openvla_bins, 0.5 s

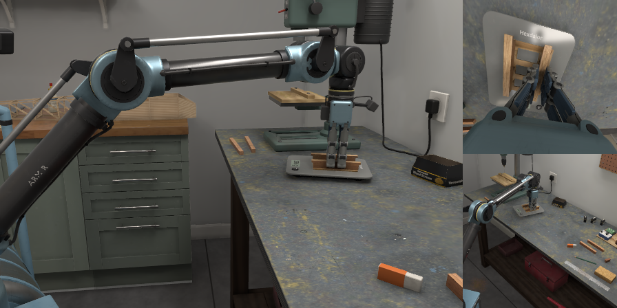R 277 13 1073, 0 96 27, -17 27 -95, 12. Camera 354, 0 -96 -28

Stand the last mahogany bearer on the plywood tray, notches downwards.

128 128 128 128 128 128 81
